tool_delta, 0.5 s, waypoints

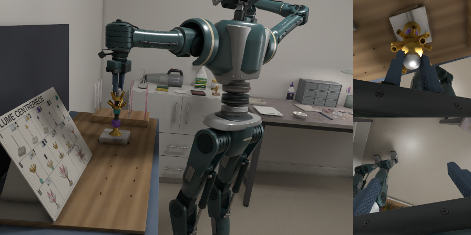R 415 46 1849, 0 100 0, 74 0 67, 110. L -224 296 1287, -1 100 1, 48 0 88, 26. Base. Camera 548, 3 30 95, 99 -11 0

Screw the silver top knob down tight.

R500500500 L500500500500500497474 B500500500
